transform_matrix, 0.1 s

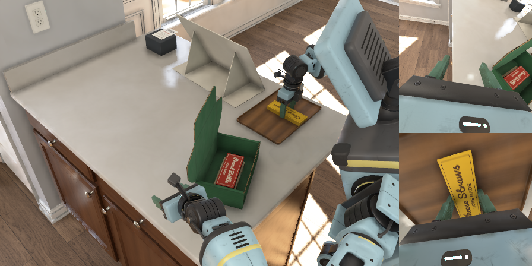R 422 -338 21, 0 -1 -100, -28 -96 1, 54. L 551 348 164, 77 -40 -50, -46 -89 0, 70. Base. Camera 159 885 969, 36 -66 -66, -88 -48 0
right matrix: 0.961 -0.277 -0.004 0.422 -0.277 -0.961 -0.006 -0.338 -0.002 0.006 -1.000 0.021; gripper: 0.054
left matrix: 0.445 -0.463 0.766 0.551 -0.237 -0.886 -0.398 0.348 0.864 -0.004 -0.504 0.164; gripper: 0.070
base: 0.000 0.000 0.000

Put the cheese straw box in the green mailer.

right matrix: 0.961 -0.277 -0.004 0.422 -0.277 -0.961 -0.006 -0.338 -0.002 0.007 -1.000 0.022; gripper: 0.044
left matrix: 0.445 -0.464 0.766 0.551 -0.237 -0.886 -0.398 0.347 0.863 -0.004 -0.504 0.164
